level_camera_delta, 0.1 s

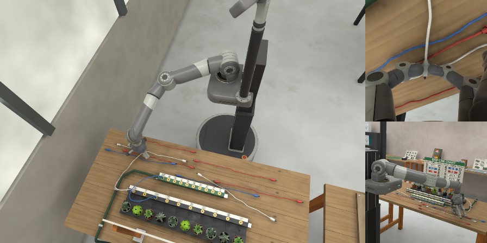R -428 1519 639, -6 100 -1, -69 -4 72, 6, tips 0 -16 158, 30 111 167, 0 13 160, -30 115 165. Base. Camera 1547, -8 86 50, 100 9 0

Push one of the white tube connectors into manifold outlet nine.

R507460494499503514494t500509495i500498501m500486492r500500500 B500500500
